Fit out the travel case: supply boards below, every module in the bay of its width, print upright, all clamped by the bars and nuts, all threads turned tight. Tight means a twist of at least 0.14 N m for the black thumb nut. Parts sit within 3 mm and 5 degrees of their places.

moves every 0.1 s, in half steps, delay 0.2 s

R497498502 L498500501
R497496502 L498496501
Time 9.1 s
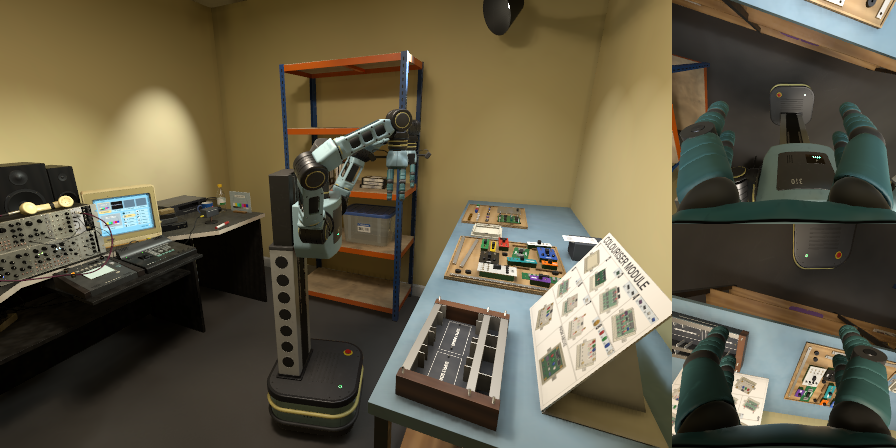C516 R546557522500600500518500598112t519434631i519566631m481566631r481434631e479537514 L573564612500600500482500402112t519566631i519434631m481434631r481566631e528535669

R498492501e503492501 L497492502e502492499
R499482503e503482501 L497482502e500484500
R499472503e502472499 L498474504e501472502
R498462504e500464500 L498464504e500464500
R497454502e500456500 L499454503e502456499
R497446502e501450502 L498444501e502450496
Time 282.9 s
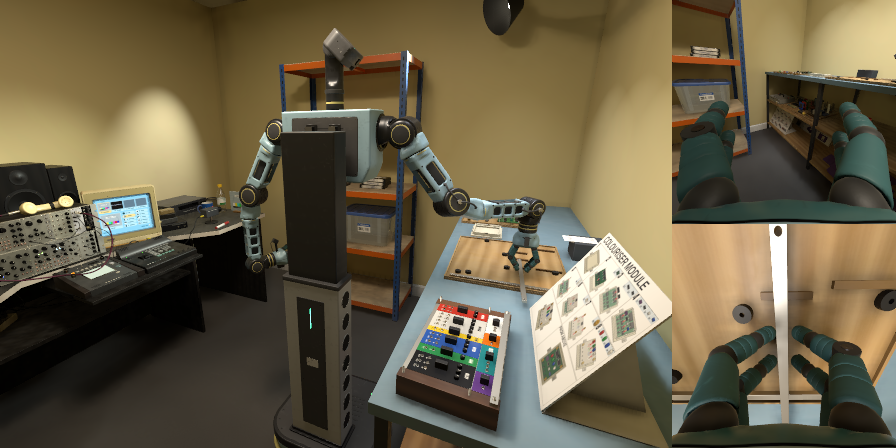C516 R667631544499600500590501457015t519484631i519516631m481516631r481484631e594567529 L456642619585490552552496415112t519566631i519434631m481434631r481566631e414571593

hold
hold
R493504496499502498500
R488510495
R488516495
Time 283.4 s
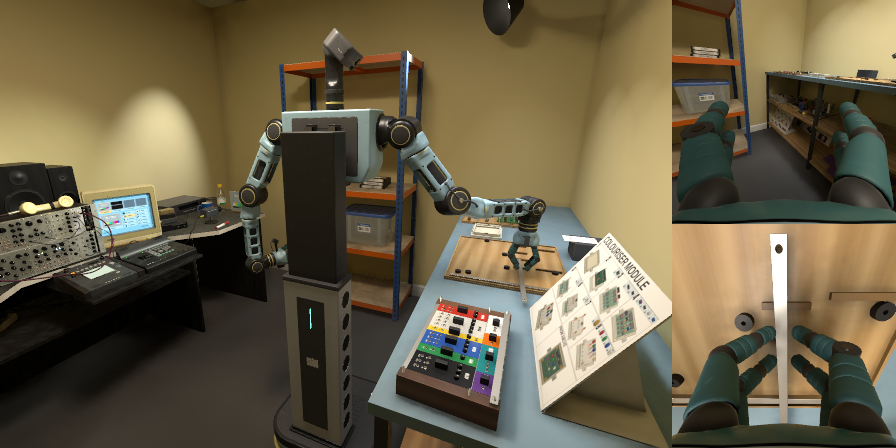C516 R668631545500600500590500457015t519484631i519516631m481516631r481484631e594567529 L456642619585490552552496415112t519566631i519434631m481434631r481566631e414571593

R493518496
R495514497
R498508499
hold
hold
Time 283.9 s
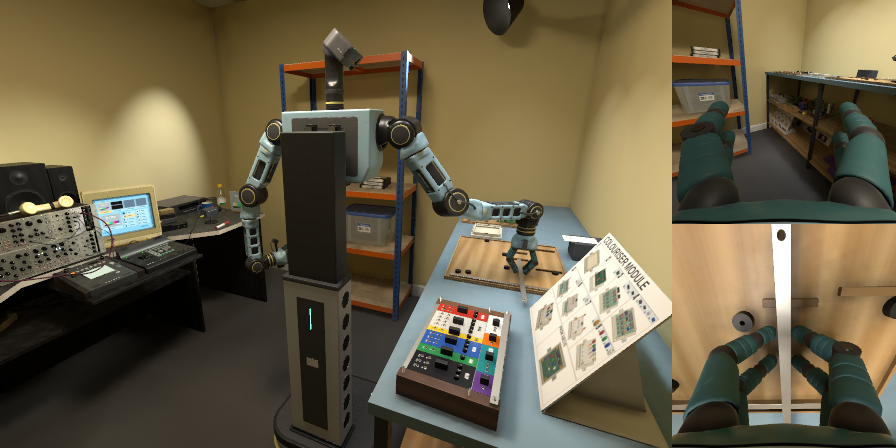C516 R666634544500600500590500457015t519484631i519516631m481516631r481484631e592568529 L456642619585490552552496415112t519566631i519434631m481434631r481566631e414571593

hold
Rt500505500i500495500m500496500r500505500
hold
Rt500505500i500495500m500496500r500505500
Rt500501499i500498499m500499499r500501499
Rt500511495i500484492m500485493r500515493
Rt500520490i500471483m500471484r500528484
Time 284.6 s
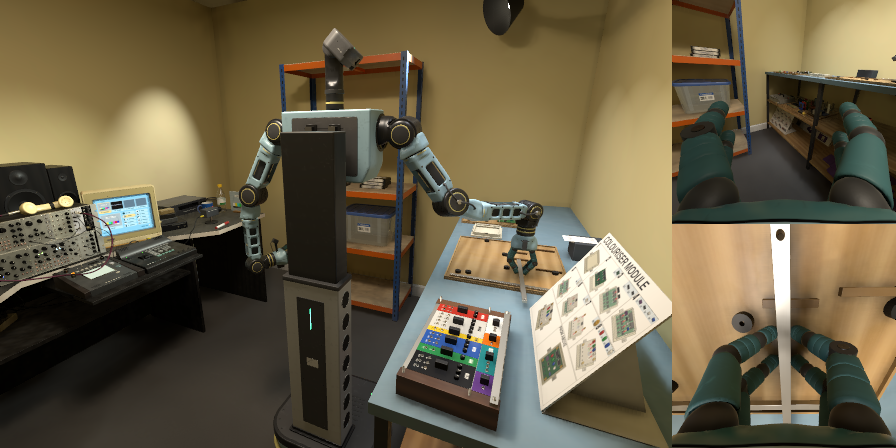C516 R666634544500600500590500457008t519488631i519512631m481513630r481489630e592568529 L456642619585490552552496415112t519566631i519434631m481434631r481566631e414571593

Rt500526485i500463475m500463476r500536476
R498494501t500525486m500465477
R498486499t500524486r500534477
R498464499m500465477
R495442495
R480420481
R461410463500502500500
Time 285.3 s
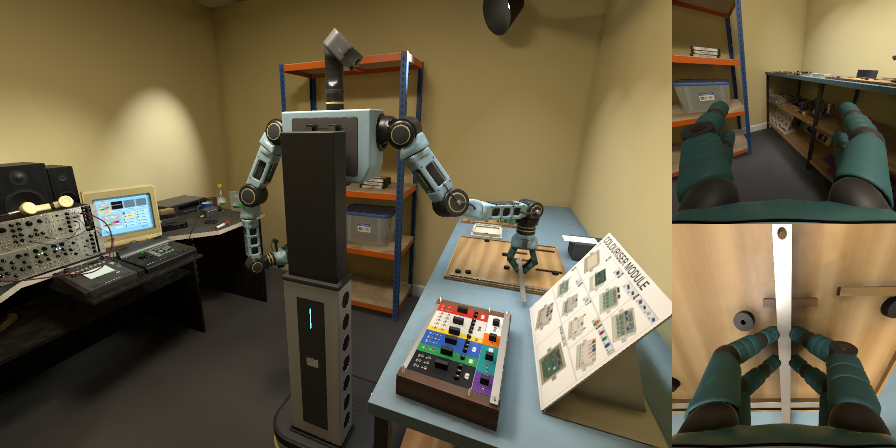C516 R666630544500600500590500457007t519489630i519512631m481513630r481489630e591568528 L456642619585490552552496415112t519566631i519434631m481434631r481566631e414571593

R432424434e439520438
R409446409
R393472388499502502500
R387488382499504502500
R388496377
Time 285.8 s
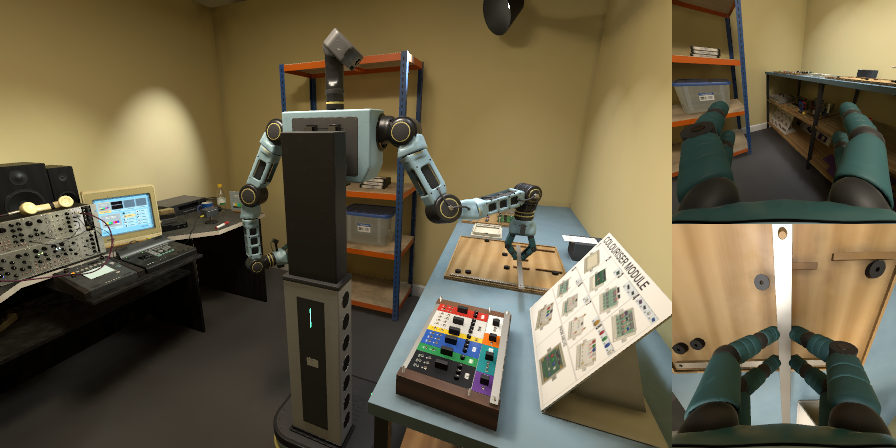C516 R653616530502600501590499456007t519489630i519512631m481513630r481489630e577573516 L456642619585490552552496415112t519566631i519434631m481434631r481566631e414571593

R390500377497504503500
R392500376
R393500374
R396500371499502502500
R400500368499504502500
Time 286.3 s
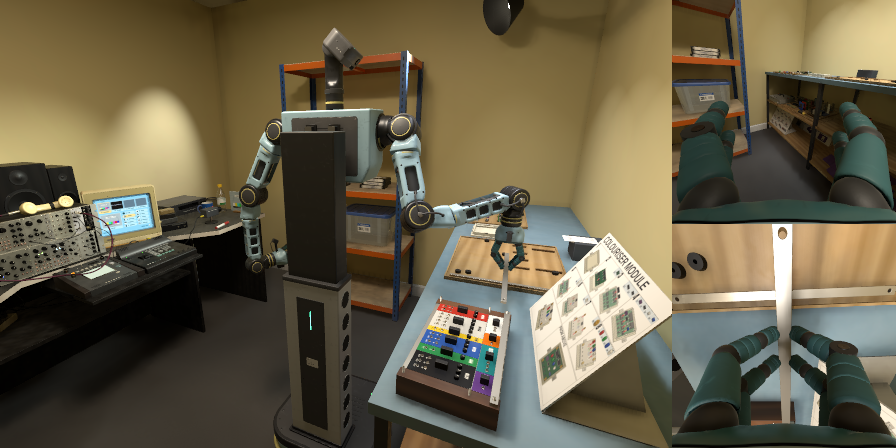C516 R632616507501600500589499454007t519489630i519512631m481513630r481489630e553573505 L456642619585490552552496415112t519566631i519434631m481434631r481566631e414571593

R404500367
R409498365497504503500
R415498364
R420500360
R422500358498504501500
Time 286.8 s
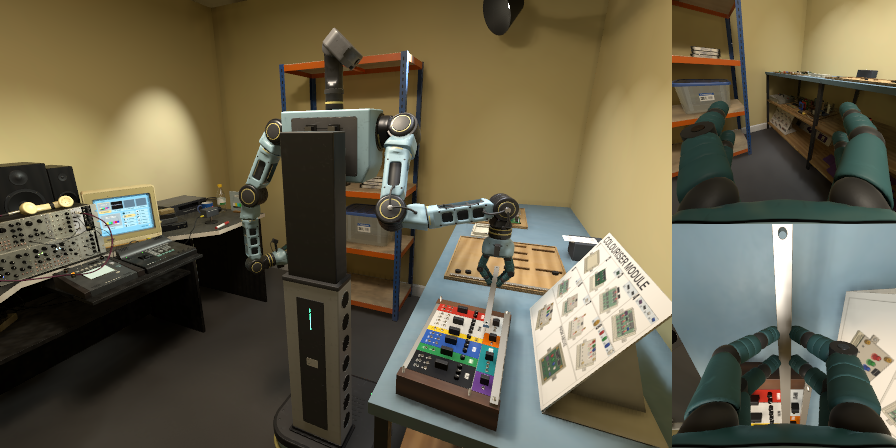C516 R609616476500600500588499452007t519489630i519512631m481513630r481489630e536566498 L456642619585490552552496415112t519566631i519434631m481434631r481566631e414571593

R426500358
R431502369498504501500t500523488
R440506386
R456518415
R470528444
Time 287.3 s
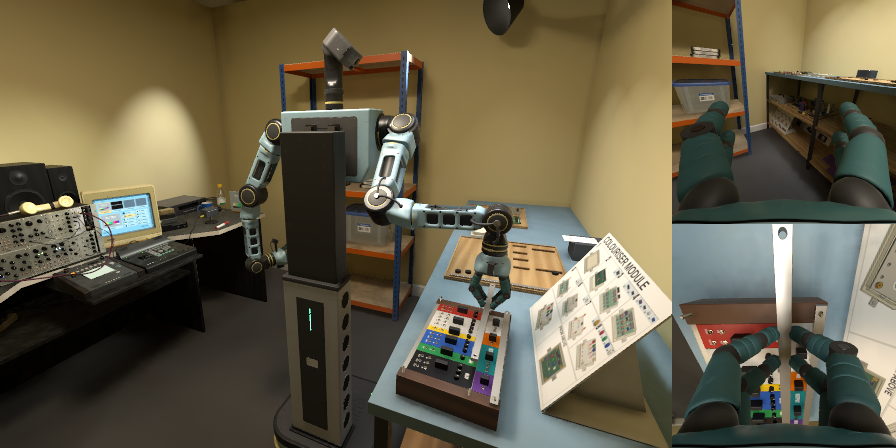C516 R595616449500600500587500450007t519489630i519512631m481513630r481489630e531558491 L456642619585490552552496415112t519566631i519434631m481434631r481566631e414571593

R486524473
hold
hold
hold
hold
